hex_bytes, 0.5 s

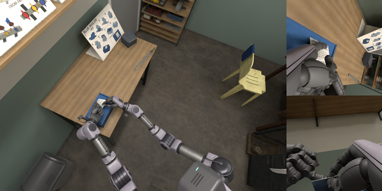R -181 988 378, -94 30 -15, -32 -68 66, 0, tips 15 40 124, 21 51 125, 5 44 66, -12 42 59, -27 39 53. L -178 930 359, 64 -12 76, 40 -80 -46, 0, tips 31 -83 87, 30 -143 97, 5 -40 64, -11 -38 59, -27 -36 54. Base. Camera 1940, 9 90 42, 99 -10 0

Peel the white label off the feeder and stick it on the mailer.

800800800800800800FF18008008008008008008008008008008008008008008007FC7F0809800800800FFF800800800800800800800800800800800800800800800800800800
